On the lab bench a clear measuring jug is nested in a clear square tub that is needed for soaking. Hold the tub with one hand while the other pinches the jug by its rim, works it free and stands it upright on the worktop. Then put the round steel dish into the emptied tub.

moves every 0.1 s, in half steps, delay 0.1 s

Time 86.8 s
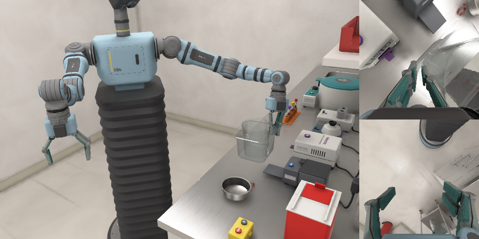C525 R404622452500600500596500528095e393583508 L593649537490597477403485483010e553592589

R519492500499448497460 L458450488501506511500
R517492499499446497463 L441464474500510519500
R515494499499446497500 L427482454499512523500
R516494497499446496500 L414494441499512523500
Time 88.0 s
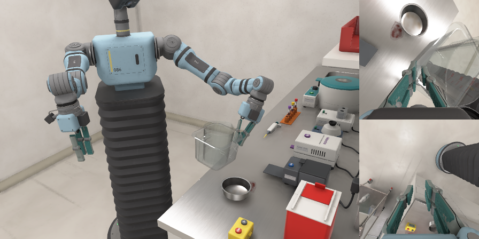C525 R416617452509600501509499600028e398577508 L547642504459590483409458499010e541602566

R516490503496448494500 L415492433497504508500
R516490503494448494500 L416492436497502508500
R518488504494448492500 L414490435
R517488506494448492500 L414488437496500505500
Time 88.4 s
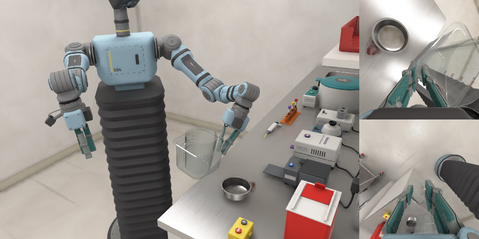C525 R420615452513599502470502595028e398575508 L529641489457588483410456501010e530605553

R517488506492446491500 L411488438497500503500
R516490503490446492500 L411488440497500501500
R518490504490446492500 L406488441496498501500
R517490506492448493500 L405488444496498501500
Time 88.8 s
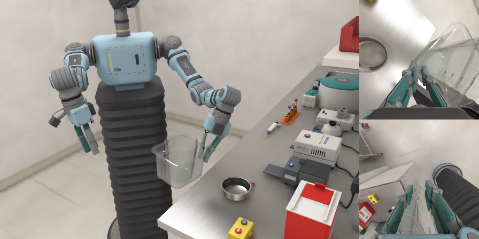C525 R424612453518598502432511573028e399573508 L508639474459589482409459501010e513604540

R517488506492448493500 L404486448497498501500
R519488506490448492500 L405486451497498501500
R519488506489448494500 L408488454496498501500
R519488506489448496500 L414490456497498501500
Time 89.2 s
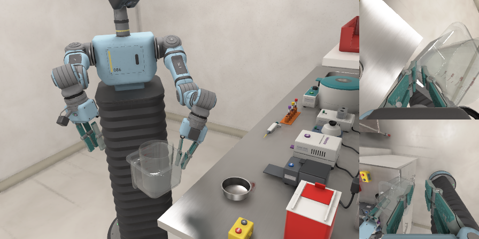C525 R428610454522598503410519540028e401572508 L487638463462591480408462500010e498600532

R520488505489448496500 L436490465
R523488506489450494500 L456492474
R523488506491462497500 L481494487497500503500
R521488505492476497500 L497496497
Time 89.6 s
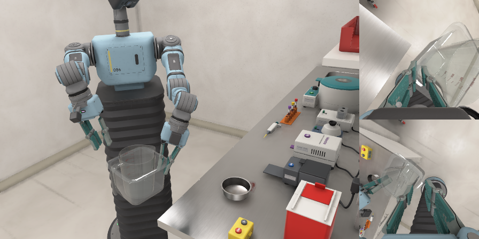C525 R432608455523597504403523508028e402569508 L477637457463591480407462500010e492594529

R513492505496488499500
hold
L499496502500500506500
hold
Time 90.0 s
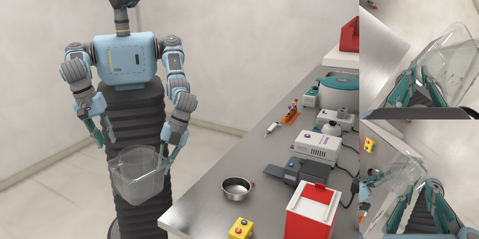C525 R435607455523597503403523500028e403568509 L477637457462590480408461500010e492593528

L499496502
hold
hold
hold
hold
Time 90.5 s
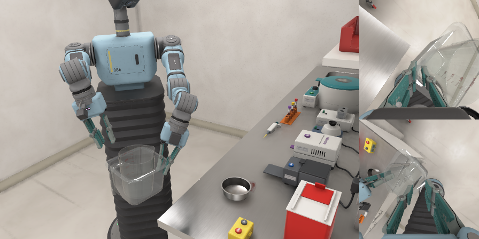C525 R434607455524597503403524500028e403568509 L477637457462590480408461500010e492593528

R499498504
hold
hold
hold
R497514501
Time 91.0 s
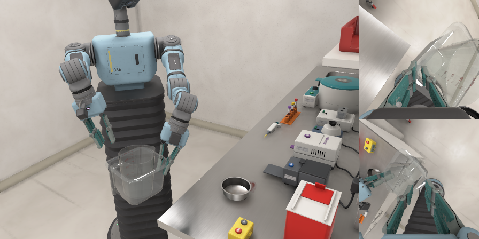C525 R434607455524597503403524500028e403568509 L477637457462590480408461500010e492593528

R493530502
R491540501499502497500
R489542501 L499496502
R491544501
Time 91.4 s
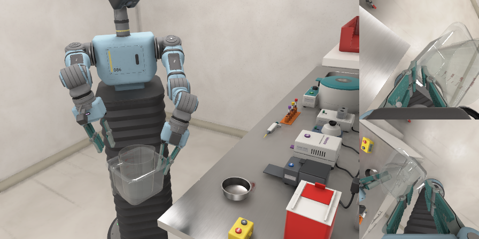C525 R433614455525597503403525501028e402577509 L477637457462590480408461500010e492594528

R497544501
R503544503
R508542503
R509542503
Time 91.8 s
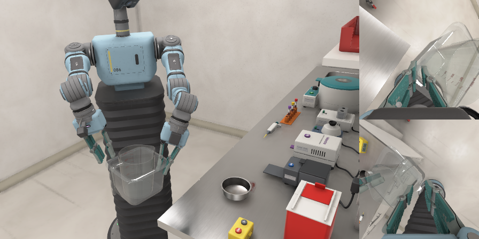C525 R433623455525597503403525501028e402582510 L477637457462590480408461500010e492594528

R509542503498500499494
R508538501
R508534501
R506518502
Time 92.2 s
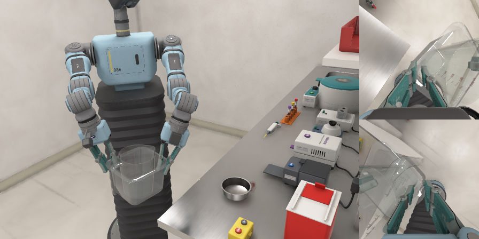C525 R435632455525597503403525501022e403584511 L477637457462590480408461500010e492594528

hold
hold
R499498502500500500478
hold
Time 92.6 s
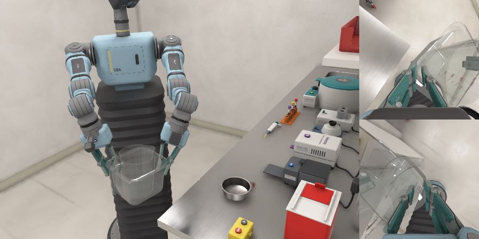C525 R435634455525597502403525501022e403585511 L477637457462590480408461500010e492594528

hold
hold
hold
hold
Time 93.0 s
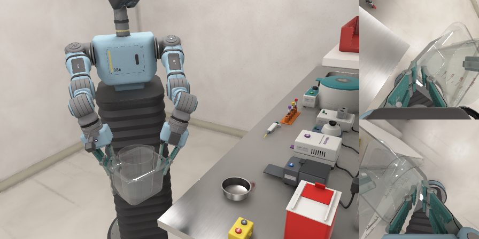C525 R435634456525597502403525501010e403585511 L477637457462590480408461500010e492594528

L499496502
hold
L501496503
hold
L499496502
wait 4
L501498503500500500510
hold
hold
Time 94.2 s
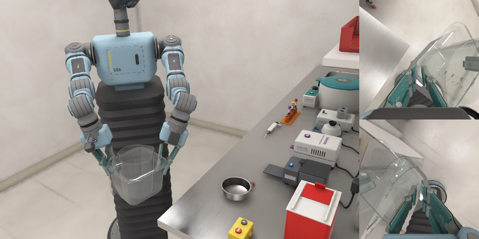C525 R435634456524597502403524501011e403585511 L477637457462590480408461500019e492594528

L499500502
L505492504
L515476507
L521460512498500499500
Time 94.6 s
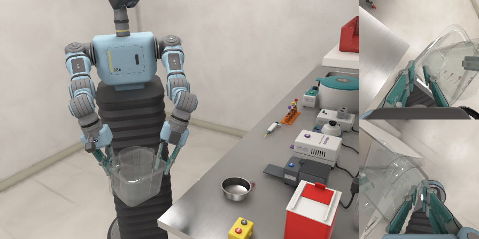C525 R435634456524597502403524501010e403585511 L477636458462590480408461500020e492594528

L523450512498502499500
L520444511497506495500
L511440506495512490500
L502442501492518487500
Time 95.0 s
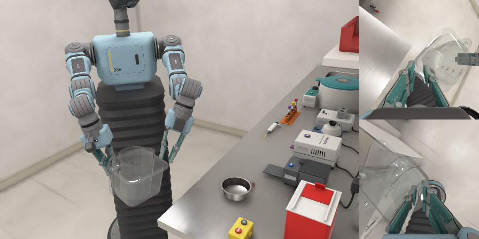C525 R435634456524597502403524501010e403585511 L482625459464591478407463503020e495593528

L491446497491522482500
L475460492488524479500
L462478487486526478500
L458490486487524481516
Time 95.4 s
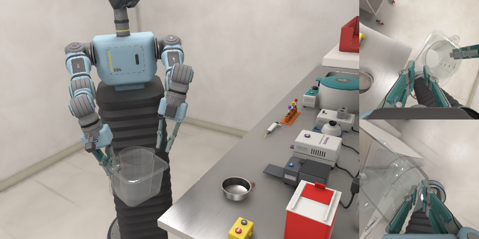C525 R435634456524597502403524501010e403585511 L479615458472593476405477521020e491588526

L466496488492518485500
L481496494495510490500
hold
L499498502
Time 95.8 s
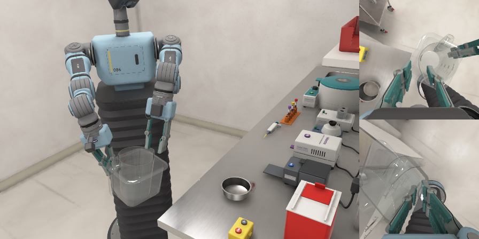C525 R435634456524597502403524501010e403585511 L473615455479594474406488533036e484585525

hold
hold
hold
hold
L495516496501502504500
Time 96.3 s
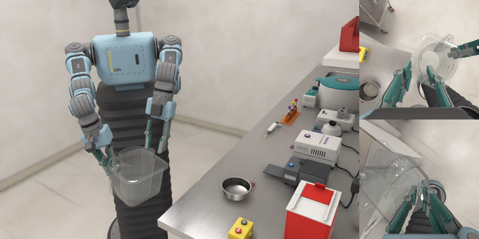C525 R435634456524597502403524501010e403585511 L473615456479594474406488533036e484586525

L490534492501502509500
L488542492
L487544489501500504500
L487542489
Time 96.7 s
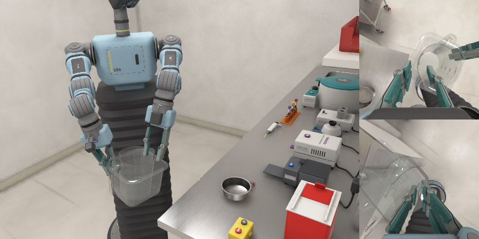C525 R435634456524597502403524501010e403585511 L471623453474593476407483533036e484586525

L490534492
L495520496
hold
hold
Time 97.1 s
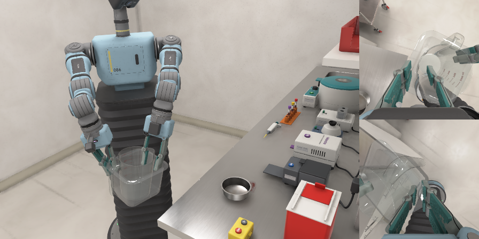C525 R435634456524597502403524501010e403585511 L469628452474593476407483534036e484586525

L499498502498500499463
hold
hold
hold
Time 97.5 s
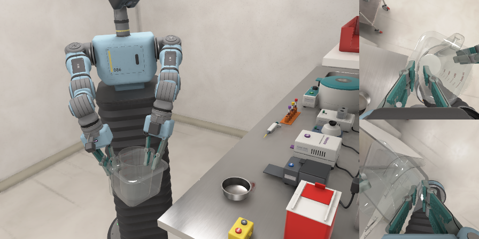C525 R435634456524597502403524501010e403585511 L469628452474593475407483534010e484586526

hold
hold
L499500502500500500500
hold
L499498502
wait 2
L501486503
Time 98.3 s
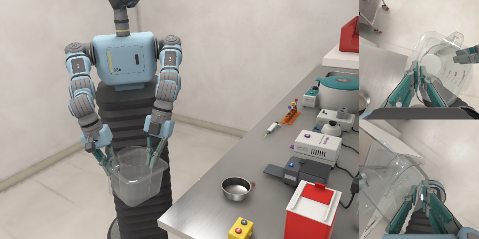C525 R435634456524597502403524501010e403585511 L469628452474593475407483534004e484586525

L504472501
L506460502
L506450502
L508432501
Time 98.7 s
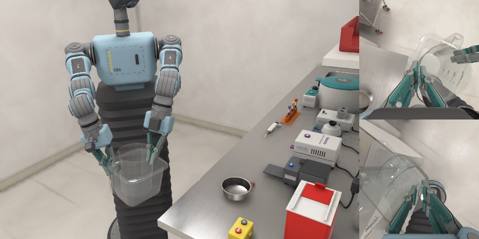C525 R435634455524597502403524501010e403585511 L470622452474593475407483534004e484583525

L511416499
L512410502
L512412502
L510428501
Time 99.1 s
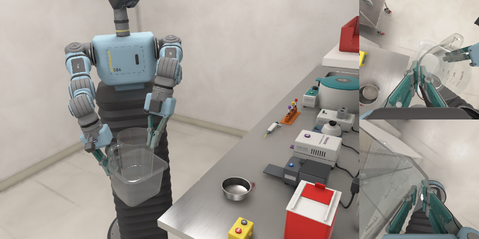C525 R435634455524597502403524501010e403585511 L472605452474593475407483534004e486570523

L506448502
L504468501
L502488501499500502500
hold
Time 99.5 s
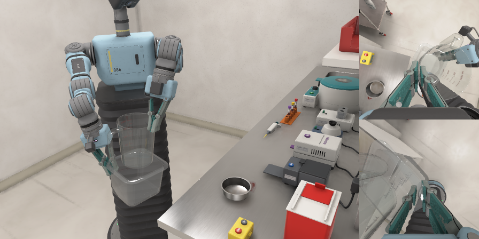C525 R435634456524597502403524501010e403585511 L474595452474593475407483534004e487563522

hold
L518498502500494500500
L540496501500484500500
L564480498498472499500
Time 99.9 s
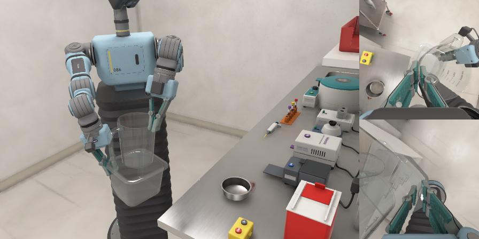C525 R435634455524597502403524501010e403585511 L476595451475593474406483531004e489564522

L585468499498462499500
L597480501500458500500
L605502502501458498500
L600526504502462494500
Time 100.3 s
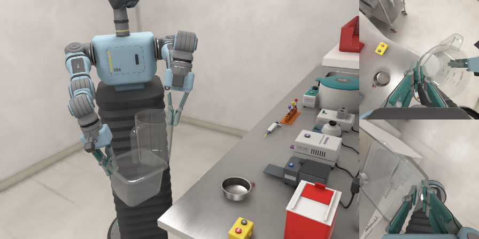C525 R435634456524597502403524501010e403585511 L494591451483593468402483504004e497565523

L595546505504464495500
L584564507504466493500
L571578509504470493500
L552588509504474493500
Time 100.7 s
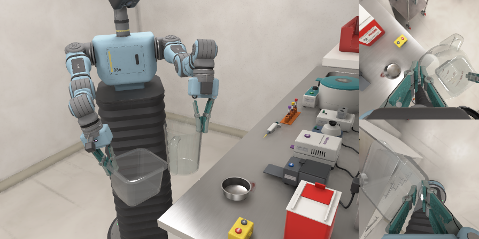C525 R435634456524597502403524501010e403585511 L514603452495594467403487478004e504573525

L537596510504476493500
L520602511504480493500
L505604510504486495500
L497594508503492497500
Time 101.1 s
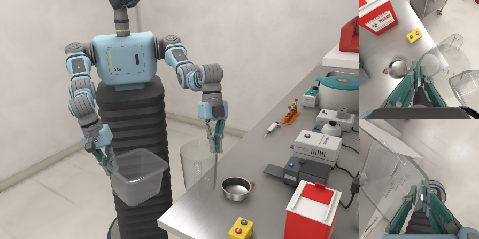C525 R435634456524597502403524501010e403585511 L521621453504595470407492463004e504582527

L496582505501494498500
L495558503
L495538503500500500500
L497524503
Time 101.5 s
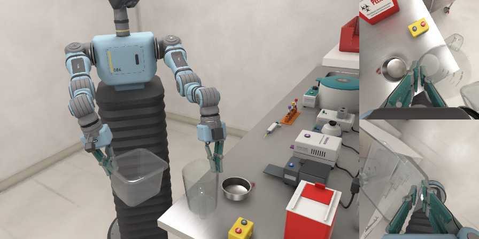C525 R435634455524597502403524501010e403585511 L521639454508596472409495458004e502590529

L497518501
hold
L499504502
hold
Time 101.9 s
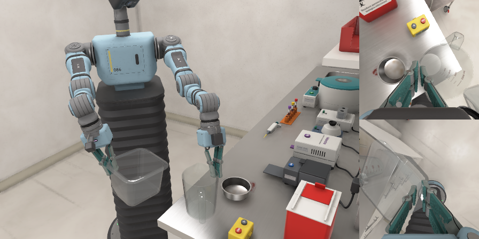C525 R435634456524597502403524501010e403585511 L521642454507596471409494459004e502591529

hold
L500500500500500500500
hold
hold
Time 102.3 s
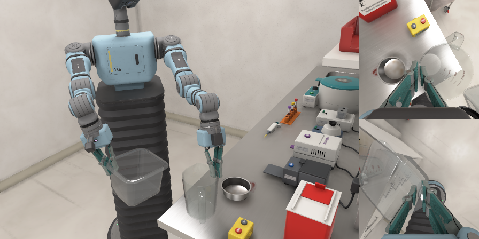C525 R435634456524597502403524501010e403585511 L521642454507596471409494459004e503591529

hold
L499498502
hold
hold
hold
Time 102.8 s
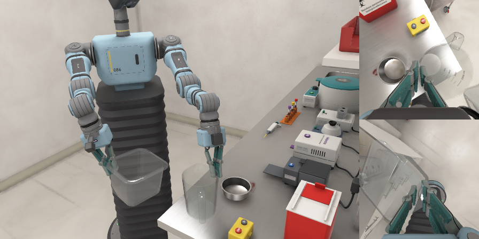C525 R435634456524597502403524501010e403585511 L521642454507596471409494459004e502591529

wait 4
L499498502500500500530
hold
hold
hold
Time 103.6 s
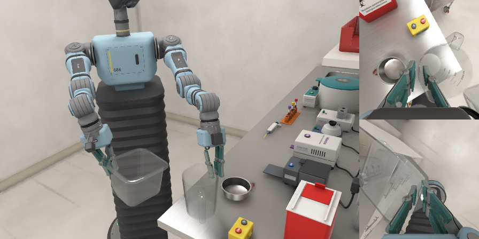C525 R435634456524597502403524501010e403585511 L521642454507596471409494459035e502591529

hold
hold
L499498502
L498484506
L496468511
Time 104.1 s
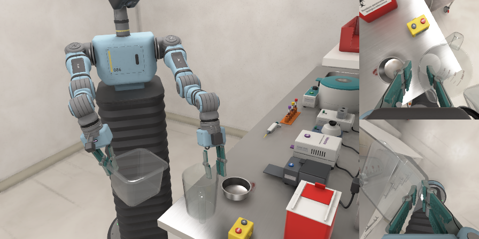C525 R435634456524597502403524501010e403585511 L521641454507596471409494459036e502591529

L492454516502502501500
L485444518501504503500
L453456514502514513500
L417472508504526525500
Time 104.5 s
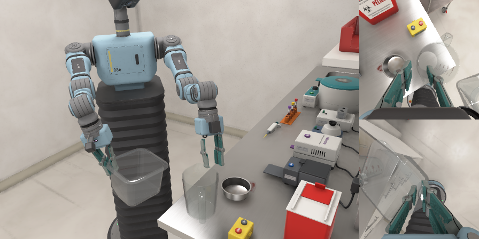C525 R435634456524597502403524501010e403585511 L516631458502596471408491463036e502594530

L397484505506534534500
L390484507504540537500
L395480511500538538500
L400478515499536535500
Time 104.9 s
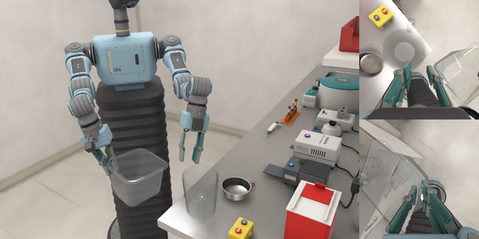C525 R435634455524597502403524501010e403585511 L494627459473593476406469487036e499592529

L425490510500526525500
L448502504501518517500
L472506501
L489502501499504504500
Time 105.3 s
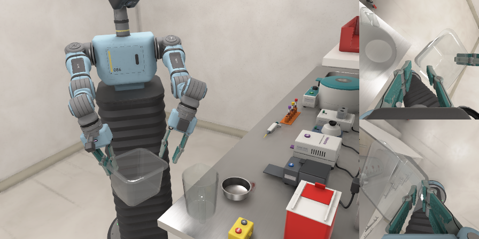C525 R435634456524597502403524501010e403585511 L483627460459589481409458500036e497591528

hold
hold
L492516499499498504500
L485532495
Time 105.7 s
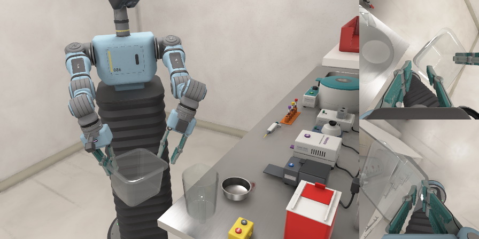C525 R435634456524597502403524501010e403585511 L482627459457588480410457501036e497592528

L479542493499500502500
L477542492
L480540491
L482534492
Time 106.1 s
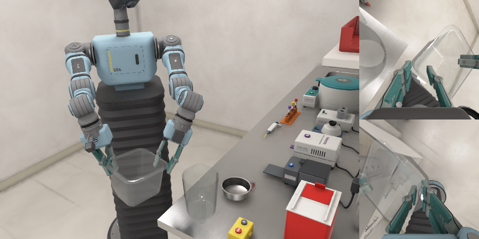C525 R435634456524597502403524501010e403585511 L477637458456588481411455501036e494593528

L489518496
hold
hold
L502498501498500499464
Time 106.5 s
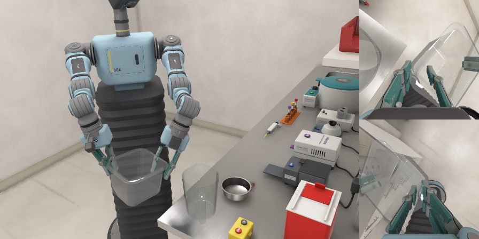C525 R435634456524597502403524501010e403585511 L475640457456588480411455501036e493593528

hold
hold
hold
hold
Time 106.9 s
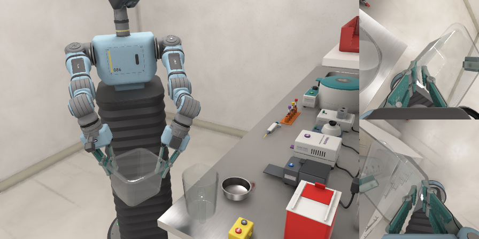C525 R435634456524597502403524501010e403585511 L476640457456588480410456501011e493593528

hold
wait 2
R501498503501500498525
hold
L497498501499500502500
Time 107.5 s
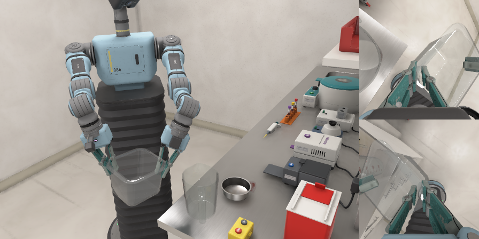C525 R435634456524597502403524501015e403585511 L476640457457588480410456501010e493593528

hold
hold
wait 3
R496490501
R492472499
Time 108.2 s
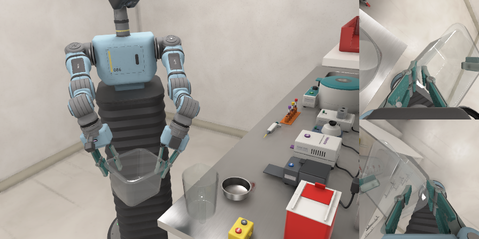C525 R435634456525597503403525501036e403585511 L476640457457588479410456501010e493593528

R490454499
R485442501
R486432491497500497500 L508496509
R493430477493500489500 L522496522499500504500
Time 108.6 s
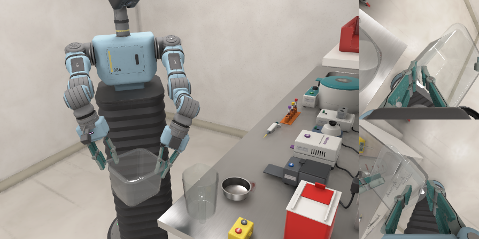C525 R433625455525597502403525501035e402583511 L476640457457588479410456501010e493593528

R499436472492500487500 L534492537496500505500
R499450477491500489500 L540488550496500507500
R501470485494500494500 L545480562496498507500
R500486494 L545476572493498508500
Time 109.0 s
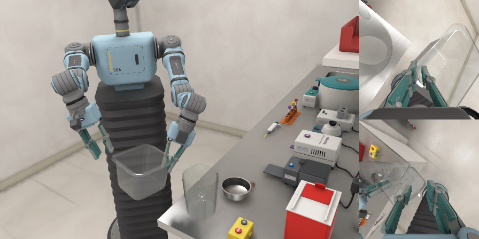C525 R432612450533594497406533499035e399573508 L483637465455586476411454501010e500607537

L547474579493498508500
L554472584493498508500
L564474585493498508500
L572480579494500506500
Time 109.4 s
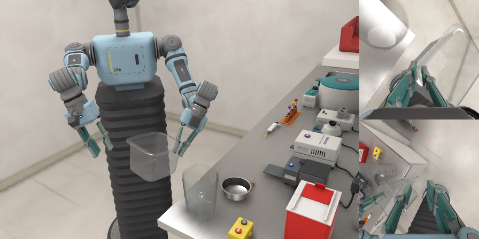C525 R432611449533594496406533499035e399573508 L492632479452582468413450502010e510616548

L582486574496498501500
L589494566499498496500
L595502557503498492500
L601508551503498491500
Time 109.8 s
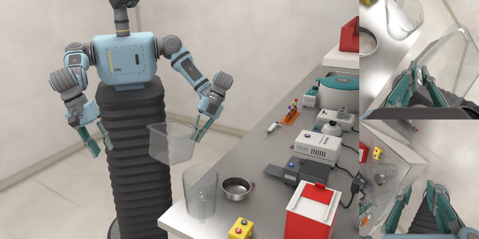C525 R432611449533594496406533499035e399573508 L512629496453580464413450503010e534613570

L603512545506498487500
L604514542507498485500
L605514540508498484500
L605516540508498484500
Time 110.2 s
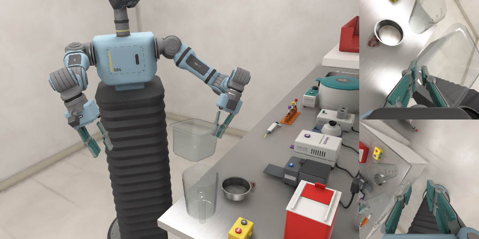C525 R432611449533594496406533499035e399573508 L531631505459585466410457501010e544607578

L607516540508498484500
L606514542507498485500
L605512546507498485500
L601512551507498485500
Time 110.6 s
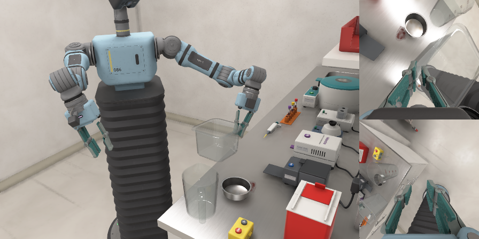C525 R432611449533594496406533499035e399573508 L556635514469591472405467499010e550597585

L599510557506498487500
L596508560506498487500
L589506566506500489500
L585506573505500491500
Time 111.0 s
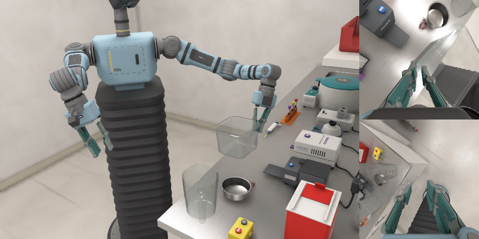C525 R432611449533594496406533499035e399573508 L576638526477594475403476497010e554591589

L574512574505498491500
L556524565505498491500
L536532548
L515534524
